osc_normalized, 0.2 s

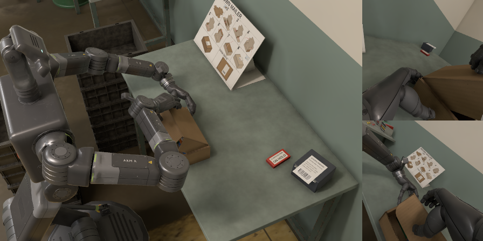R 448 55 175, 22 12 -97, 85 46 25, 59, tips 15 9 124, 21 83 125, 4 83 125, -12 83 121, -27 86 109. L 535 122 56, -42 -78 -47, -88 47 -1, 83, tips 15 2 125, 21 -96 125, 3 -96 126, -12 -96 121, -27 -97 106. Base. Camera 72 -1005 1415, 25 60 -76, 91 -41 -3

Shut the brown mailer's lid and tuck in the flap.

[0.001, -0.007, -0.135, 0.066, -0.119, 0.000, -0.19, 0.000, 0.000, 0.000, 0.000, 0.000, 0.000, 0.000, 0.000, 0.000, 0.000, 0.000, 0.000, 0.000, 0.000, 0.000, 0.001, -0.003, 0.001, 0.000, 0.000, 0.000, -0.73, 0.000, 0.000, 0.000, 0.000, 0.000, 0.000, 0.000, 0.000, 0.000, 0.000, 0.000, 0.000, 0.000, 0.000, 0.000, 0.000, 0.000, 0.000]
